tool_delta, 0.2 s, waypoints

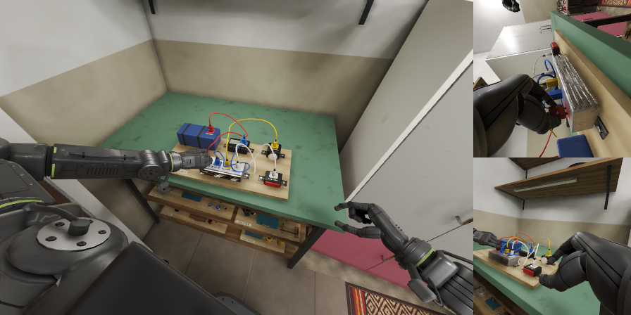R 246 400 196, -66 61 44, 6 -54 84, 11, tips 13 22 105, 13 56 105, 6 36 62, -8 34 56, -18 33 50. L -109 468 450, 30 53 79, -95 18 25, 6, tips 9 -26 104, 13 -52 105, 6 -38 52, -8 -36 47, -18 -35 43. Base. Head 29 46. Camera 544, 0 72 70, 100 0 0

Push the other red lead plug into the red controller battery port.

R500501501500500502501t500500500i500500500m500500500l500500500 L507502507499501500494t510471486i506530484m500500501r500500500l501501501 B500500500 E499500
